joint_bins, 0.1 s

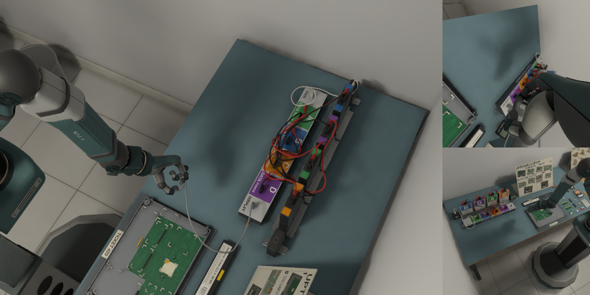R joints 57 35 136 -34 -68, 287 -395 172, -26 -61 -74, 96 -13 -24, 4, tips 18 33 106, 19 59 109, 6 45 62. Torso joints 770. Base. Camera -69 -810 1431, 36 27 -89, 47 -88 -7

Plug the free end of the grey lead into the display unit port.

128 128 128 128 128 0 128 128 128 128 128 128 128 128 128 128 128 128 128
